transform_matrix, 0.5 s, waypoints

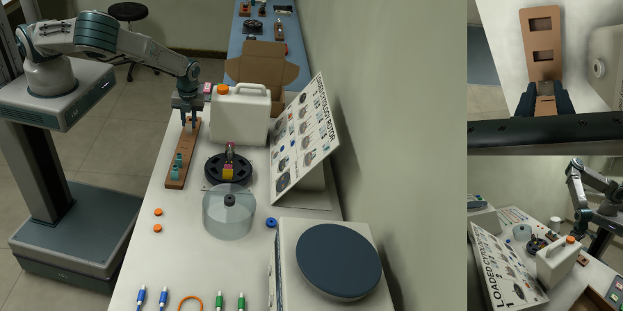R 508 109 67, -1 3 -100, 99 16 0, 25. Base. Camera 903 -927 857, -16 75 -65, 97 25 6
matrix: -0.162 0.987 -0.009 0.508 0.986 0.162 0.031 0.109 0.032 -0.004 -0.999 0.067; gripper: 0.025
base: 0.000 0.000 0.000

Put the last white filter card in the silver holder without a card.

matrix: -0.145 0.989 -0.009 0.508 0.989 0.145 0.031 0.109 0.032 -0.004 -0.999 0.095; gripper: 0.022
